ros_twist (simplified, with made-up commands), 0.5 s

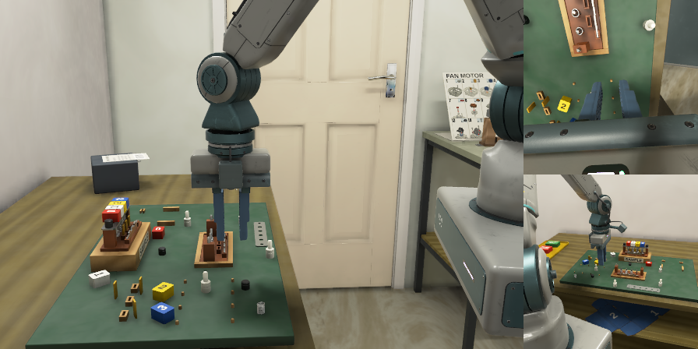R 499 89 88, 0 0 -100, -98 -21 0, 22. Base. Camera 347 778 354, 15 -96 -25, -99 -15 0

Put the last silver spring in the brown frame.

twist: {linear: {x: -0.101, y: 0.167, z: -0.040}, angular: {x: 0.00, y: -0.01, z: 0.00}}
gripper: {position: 0.022}
cmd_vel: {linear: {x: 0.000, y: 0.000}, angular: {z: 0.000}}
